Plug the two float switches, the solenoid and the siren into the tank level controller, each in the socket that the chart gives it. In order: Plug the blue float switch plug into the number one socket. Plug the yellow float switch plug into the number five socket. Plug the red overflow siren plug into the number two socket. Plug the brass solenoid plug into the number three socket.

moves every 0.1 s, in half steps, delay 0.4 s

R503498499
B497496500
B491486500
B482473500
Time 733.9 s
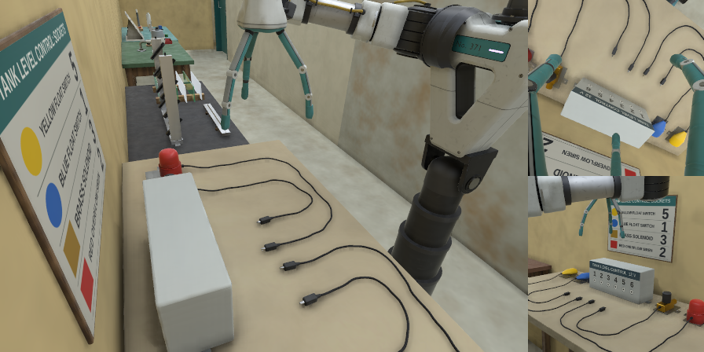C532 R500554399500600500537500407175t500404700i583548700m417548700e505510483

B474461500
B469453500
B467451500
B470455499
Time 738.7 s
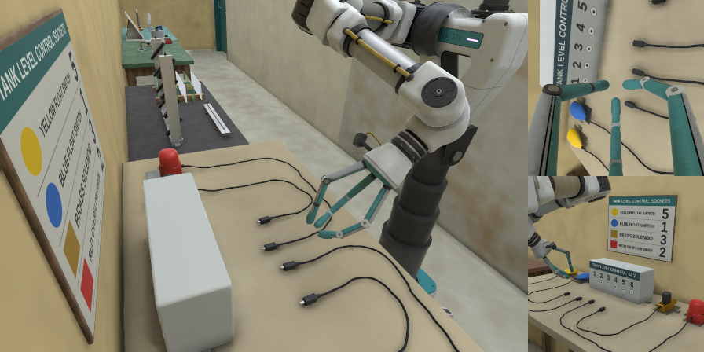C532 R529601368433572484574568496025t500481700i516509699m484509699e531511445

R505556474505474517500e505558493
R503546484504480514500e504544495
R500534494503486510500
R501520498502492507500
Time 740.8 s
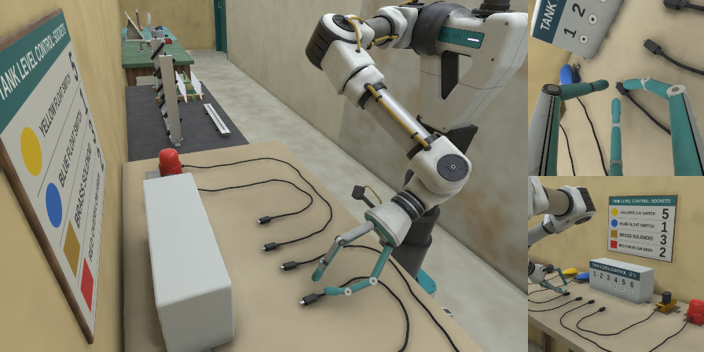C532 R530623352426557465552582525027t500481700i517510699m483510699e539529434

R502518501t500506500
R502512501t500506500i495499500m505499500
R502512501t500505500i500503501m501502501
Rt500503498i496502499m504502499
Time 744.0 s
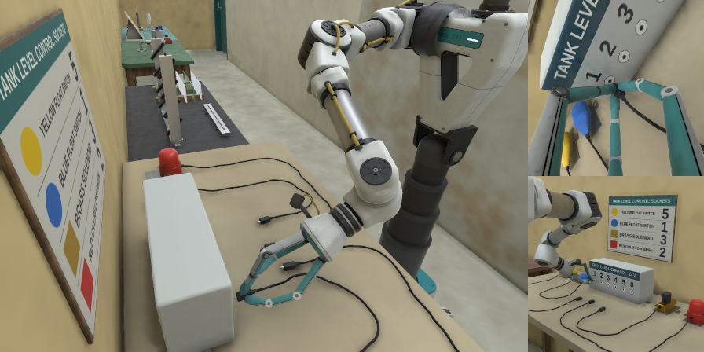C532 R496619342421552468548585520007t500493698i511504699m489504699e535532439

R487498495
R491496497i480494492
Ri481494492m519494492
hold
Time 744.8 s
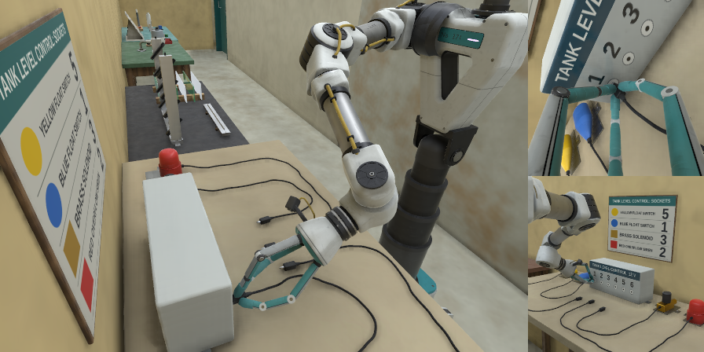C532 R493619341420550468547586519007t500494698i511505699m489505699e536533438

R490498499t500513495i469486485m532486485
R484496499i468486484m532486484
R480496497
R476496496
R473496497t500511496i470487486m530487486
R473496497
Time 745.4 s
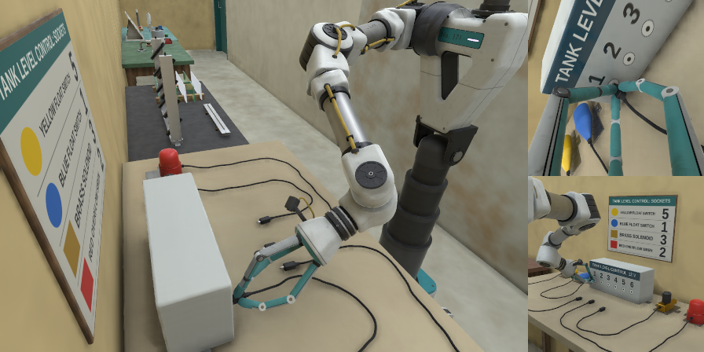C532 R493619341420550468547586519006t500495697i510505698m490505698e536533438

R475498498
Rt500515493i473484487m528484487
hold
hold
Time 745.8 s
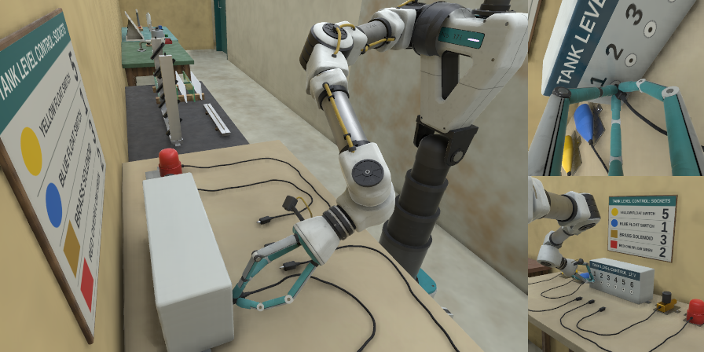C532 R492619340420551468547586519006t500497697i510506698m490506698e536533438

R497498501499500502500t500512495i474484488m527484488
R509498503t500510496i476485489m525485489
R511498504t500509497i477486490m524486490
Rt500509496i477488490m523488490
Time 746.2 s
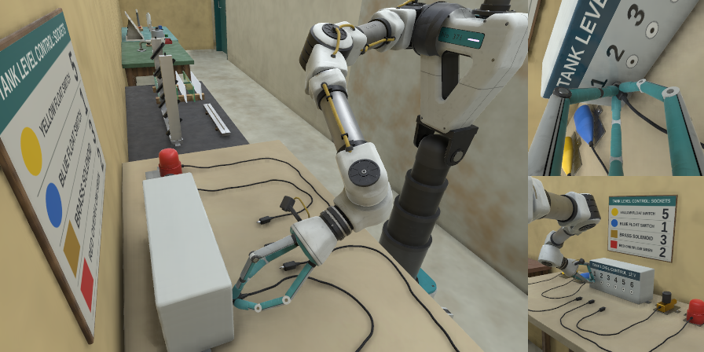C532 R491619340420551468547586519005t500498696i510507698m489507698e536533438

Ri478490491m523489490
Rm522490491
Rt500510496i479491491
Rt500509496
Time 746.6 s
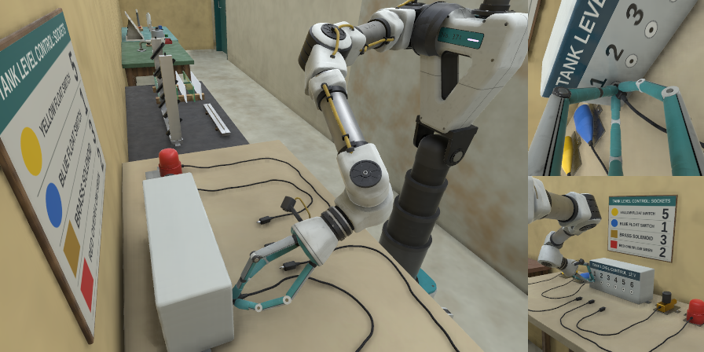C532 R491619340420551467547586519005t500497697i510505698m489505699e536533438

Rt500505498i489495496m511495496
R508496503t500499500i500499500m501500500
Ri501500500m499500500
R508494503t500498500i501501500m499501500
R508494503t500498500i501502499m499501499
Rt500497500i502502499m498502499
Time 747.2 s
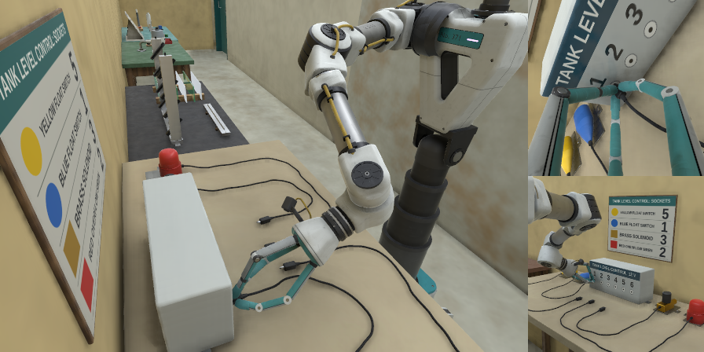C532 R492619340420550468546586519007t500496696i511505699m489505699e536533438

Rt500491501i505503500m495503500
Rt500490502i504503501m496503501
Rt500491502m498502501
hold
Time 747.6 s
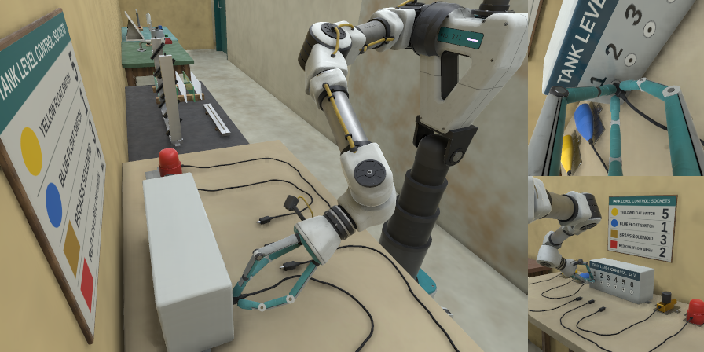C532 R493618341420550467546586519012t500493697i513506699m487506699e536533438

R502494501
R511482506500502500500t500499501
R521466514501502498500
R538456530501504496500
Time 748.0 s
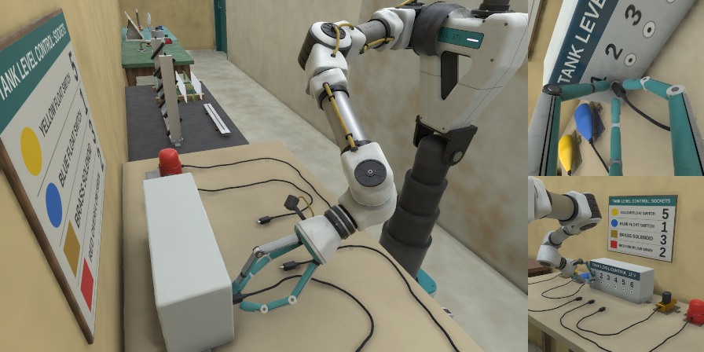C532 R493618341420550467546586519026t500482699i517509699m482510700e536533438

R553454548501504496500e483452517
R566462565501504496500
R575472577501506496500
R577486584501506496500
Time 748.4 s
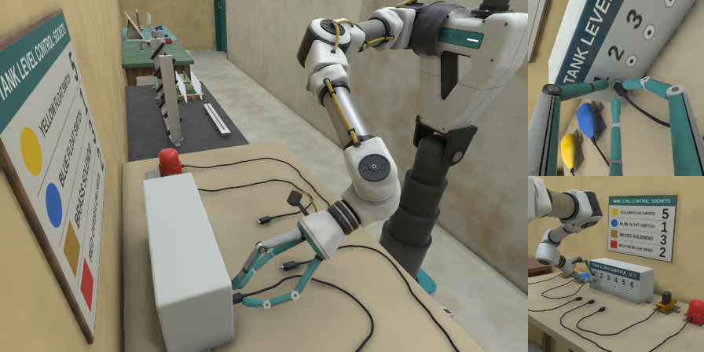C532 R494616342420550468547586519027t500481700i517509699m482510700e535531439

R578500586502506494500
R576516586504506495500
R573530581504506495500e497508503
R561546568503506497500
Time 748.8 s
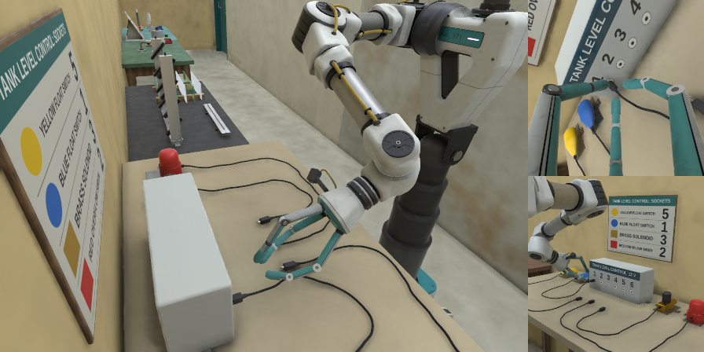C532 R505610353421553470550585518027t500481700i517509699m483510700e532523443

R549554553503506497500
R531556534
R519548519501504496500
R508532507
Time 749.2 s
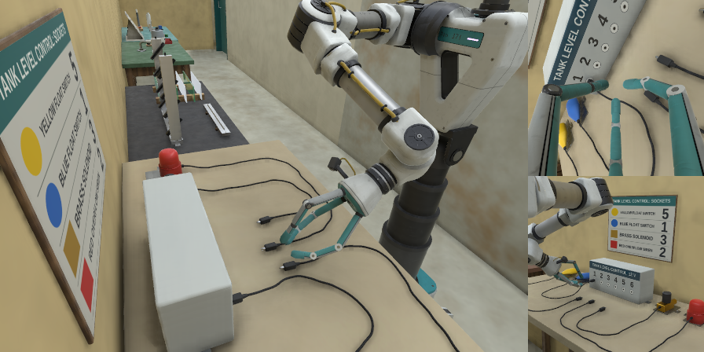C532 R518613367421556473553583518027t500481700i517509699m483510700e529522446

hold
hold
hold
hold
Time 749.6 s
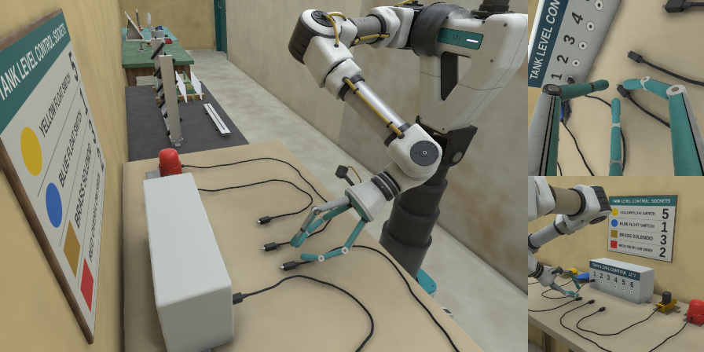C532 R523622373422557475555582517027t500481700i517509699m483510700e530528445

R487488489
R471480479500496500500
R462494474
R466518475500494500500
R480538485
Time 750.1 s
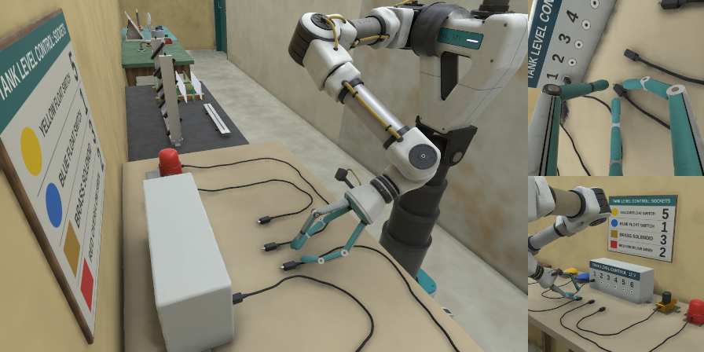C532 R523623374422558476555582517027t500481700i517509699m483510700e530529445

R493542491
R506534500
R514522503t500501500m501500500
R520512505t500505498i494497498m506497498
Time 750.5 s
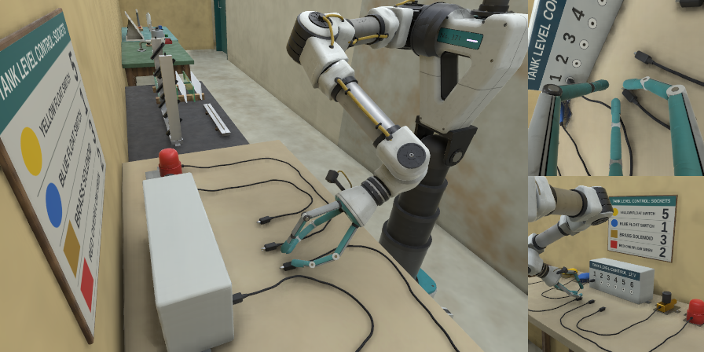C532 R517624370423558474555582518027t500481700i517509699m483510700e529528446

R518508504t500503500i498499500m502499500
R512510502t500504500i497499500m504498500
R506512502t500503501i498499501
R504512501t500505500i497500501m504499501
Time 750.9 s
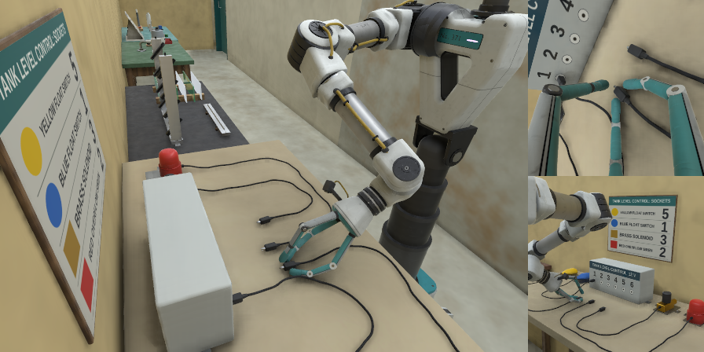C532 R517629369423558473555582518027t500481700i517509699m483510700e530533445

R502512501t500505500i496501501m504501501
Rt500501500i499504501m501504501
Rt500506498i493501498m507501498
Rt500512495i487498495m513498495
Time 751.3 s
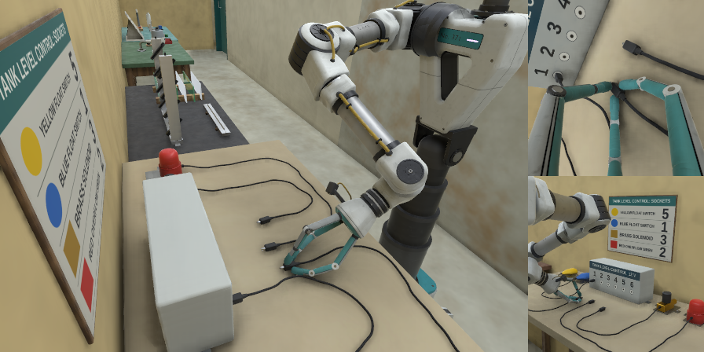C532 R519631370423557473554582518014t500487700i513504699m487504699e530534445

Rt500515494i482496494m518495493
hold
Ri484496494
R501500503e500494500
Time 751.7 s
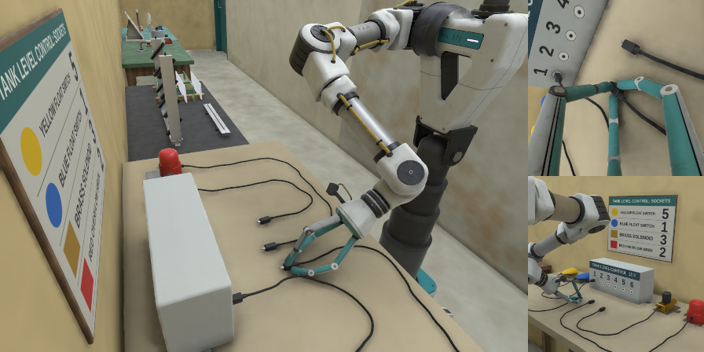C532 R519631370422557473554582518011t500488700i512502698m488502699e531535444

R501488504502500501500e497486503
R497468514e490470509
R493446527e479454524
R482426547499498502500t500507498i483492493m517492493e469436540
R471420570499498504500i482491493m518491492
R456422589499498504500
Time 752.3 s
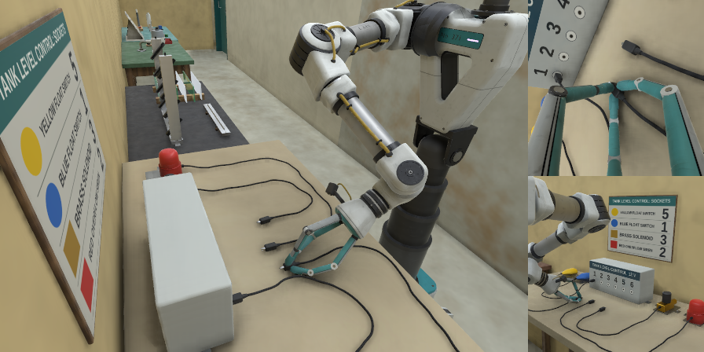C532 R519631370422557473554582518009t500490698i511502698m489502698e531534444

R444432601499498504500i482493493
R426448597499498504500e453438604
R408470587499498504500e460450603
R393494558499498504500e469470589
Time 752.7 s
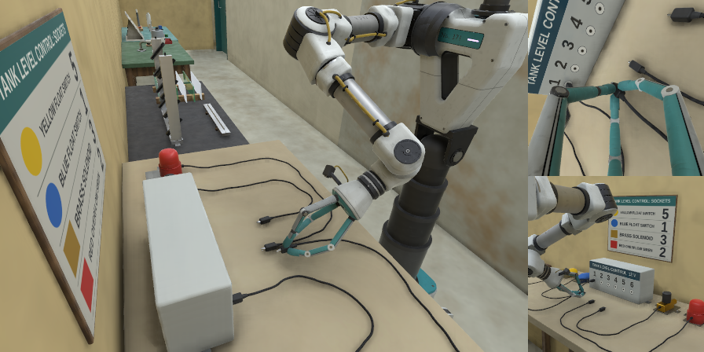C532 R517622375422557473553582519007t500493697i511504698m489504699e526525450

R385518519
R388532486501498503500m518493493
R402538464501498503500e494528506
R423532458e498526493
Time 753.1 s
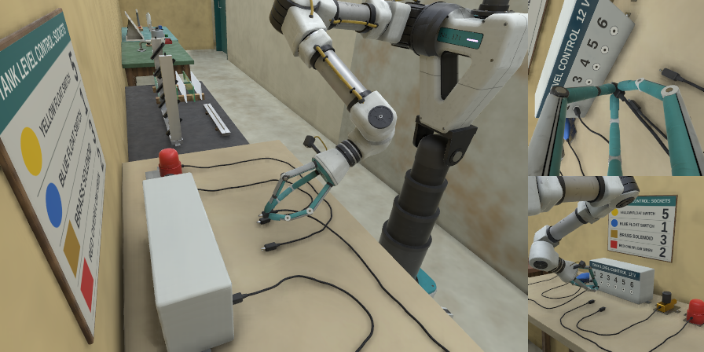C532 R504611393421554470551584519008t500492698i511503698m489503699e518514467

R446526462499498504500e500524487
R465516473e501518490
Rt500507498i482493493m519493492
hold
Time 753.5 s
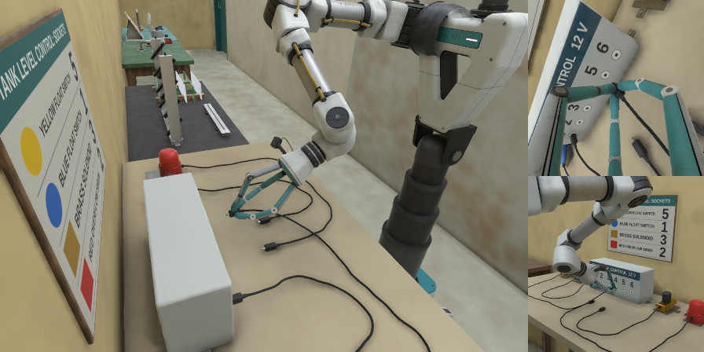C532 R485615394421553470550585519008t500493698i511503698m489503699e515515475

hold
R503498499
hold
hold
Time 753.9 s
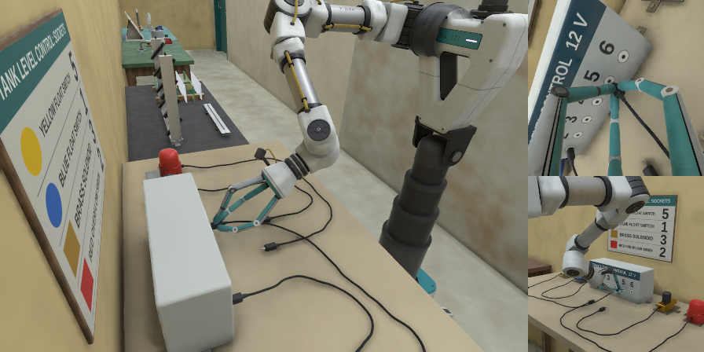C532 R477619389421552469549585519008t500493698i511503698m489503699e516518472

hold
R503496499
R503496497
Rt500506498i481494493m520494492
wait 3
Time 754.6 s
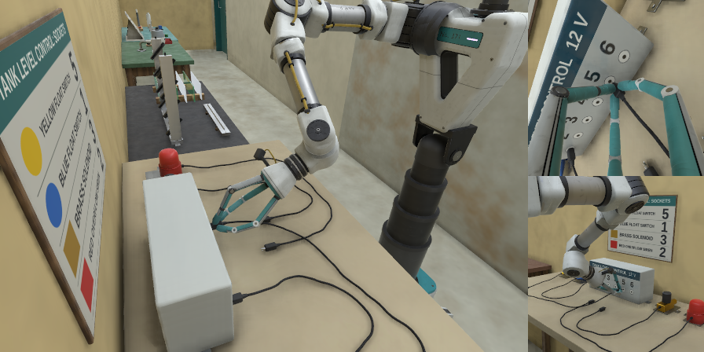C532 R477619389421552469548585519008t500492698i511503698m489504699e516518472

R500500500499496502500
R498502499499494502500
R494502498
R491498495
R487496493
R486496493
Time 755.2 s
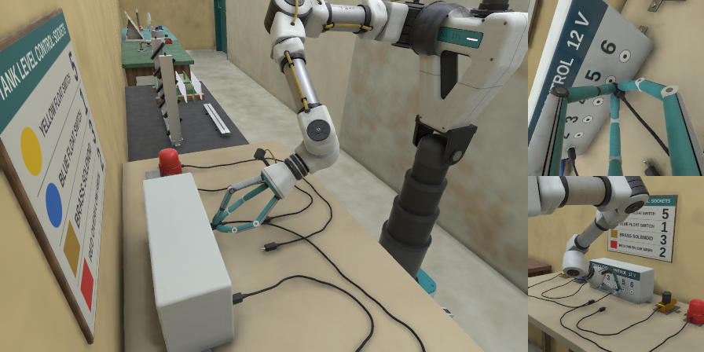C532 R477619388421552468548586519008t500493698i511504698m490504699e516518472

hold
R492498497499500502500t500504499i481494493m519494492
hold
R496498499
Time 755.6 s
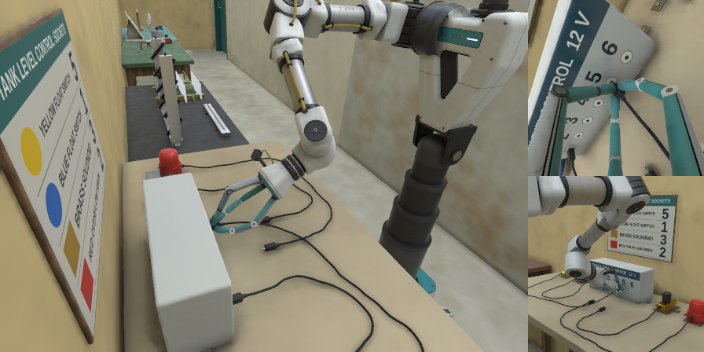C532 R475619388421551467547586520008t500493698i511504698m490504699e515518473

hold
hold
R494496498t500510496i472489487m528488486
R491496497t500513495i469487485m531486484
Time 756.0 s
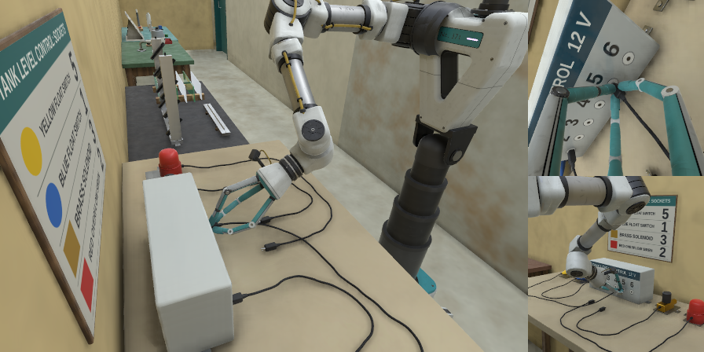C532 R475619387421551466547586520008t500493698i511504698m490505699e515519473

R487496495m532486484
R480496495i468487484
R477496494t500511496i469487485m531487485
R475494493i470488486
Rt500510497m531487485
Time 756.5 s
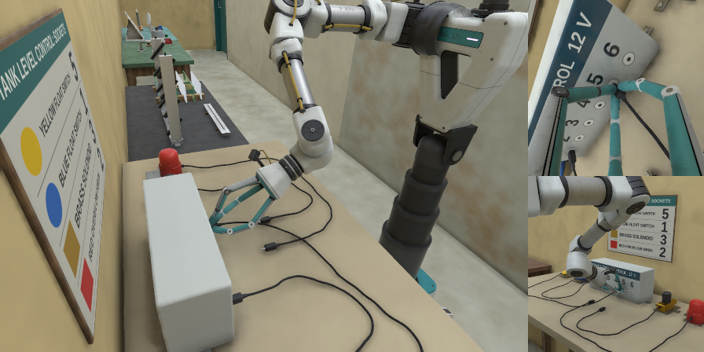C532 R474619387421551466547586520006t500494697i511504698m490504698e515519473

R479496495
hold
hold
R497496501t500506498i472487487m529488486
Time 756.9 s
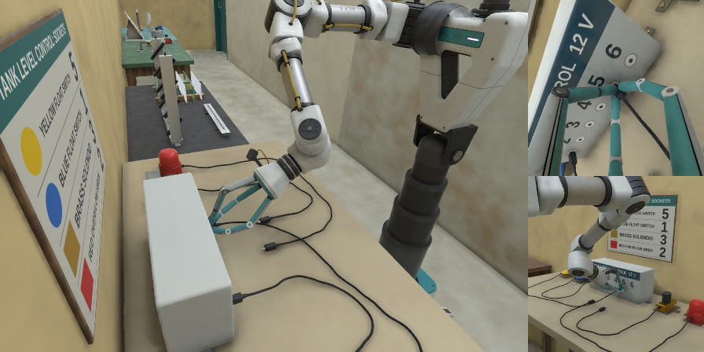C532 R473619387421551466547586520006t500495697i510505698m490505698e515519474

R509498503t500505499i474488488m528489487e501500496
R512498502t500504499i475488489m527490488e502498494
Ri476490489
Rm526492489
Ri476491490
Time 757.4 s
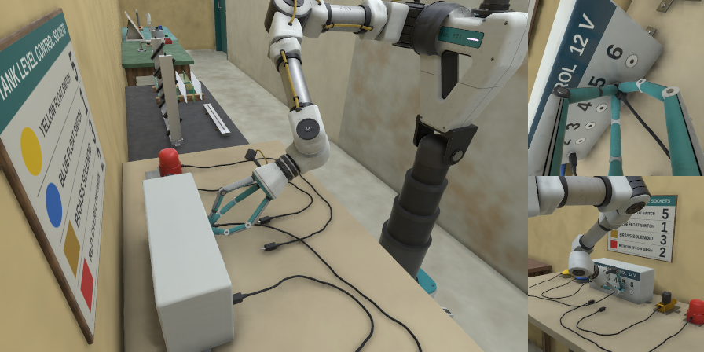C532 R473619387421552466547586520006t500496697i510506698m489506698e515519474

Ri476492490
hold
Rt500503499i488496495m513496495
R508498501t500499500i500499500m500499500
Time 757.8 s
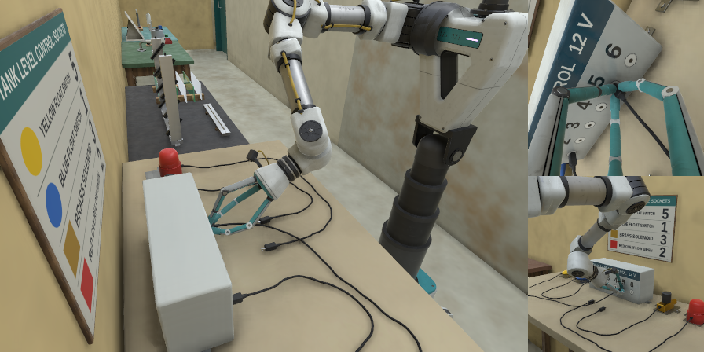C532 R473619387421551466547586520007t500494698i510505698m489505698e515519473

R510496501i501500500m499500500
R510494501t500499500i501501500m499501500
Rt500498500i501502500m499502500
Rt500497500i502502500m498502500
Rt500491501i505504500m495504500
